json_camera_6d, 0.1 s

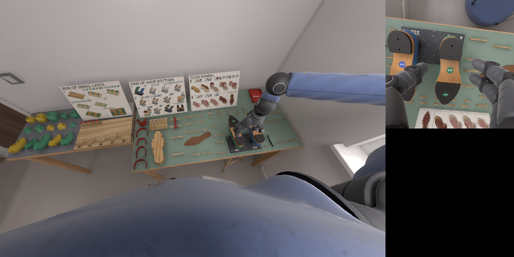R 328 18 808, 0 48 88, -98 17 -10, 77, tips 0 -51 177, 15 49 178, -15 49 178. Base. Camera 942, 0 -49 -87
{"arm": {"position": [0.328, 0.018, 0.808], "rotation": [0.201, 0.859, -0.471, -0.980, 0.175, -0.100], "gripper": 0.077, "thumb": [0.000, -0.051, 0.177], "index": [0.015, 0.049, 0.178], "middle": [-0.015, 0.049, 0.178]}, "base": [0.000, 0.000, 0.000]}

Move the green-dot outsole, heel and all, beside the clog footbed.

{"arm": {"position": [0.326, 0.031, 0.823], "rotation": [0.201, 0.856, -0.477, -0.980, 0.172, -0.104], "gripper": 0.078, "thumb": [0.000, -0.051, 0.177], "index": [0.015, 0.049, 0.178], "middle": [-0.015, 0.049, 0.178]}, "base": [0.000, 0.000, 0.000]}
